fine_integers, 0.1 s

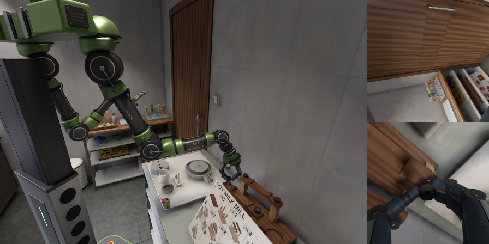R 394 -655 198, -3 3 -100, -13 99 4, 19, tips 0 -21 144, 12 14 145, -12 16 145. L 599 57 461, 90 -28 -33, -30 14 -94, 126, tips 0 103 127, 12 -102 129, -12 -102 129. Base. Camera -381 -786 805, 83 43 -36, 46 -89 -1
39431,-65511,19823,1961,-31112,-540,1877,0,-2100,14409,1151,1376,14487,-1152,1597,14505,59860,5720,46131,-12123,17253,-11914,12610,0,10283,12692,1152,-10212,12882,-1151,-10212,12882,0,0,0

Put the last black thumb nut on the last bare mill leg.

39358,-65472,18718,1952,-31097,-567,324,0,7,13619,1152,-212,13789,-1152,-369,13614,59868,5721,46131,-12134,17249,-11925,12610,0,10283,12713,1152,-10237,12860,-1152,-10237,12860,1,5,4
